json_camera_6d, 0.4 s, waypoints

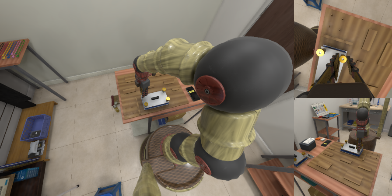R -28 -37 765, 0 47 88, -56 -73 39, 25. Camera 759, 0 -47 -88
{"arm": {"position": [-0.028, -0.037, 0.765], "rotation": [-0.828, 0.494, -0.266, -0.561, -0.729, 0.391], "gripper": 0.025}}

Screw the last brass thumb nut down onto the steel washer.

{"arm": {"position": [-0.027, -0.036, 0.763], "rotation": [-0.945, -0.288, 0.155, 0.327, -0.831, 0.450], "gripper": 0.016}}
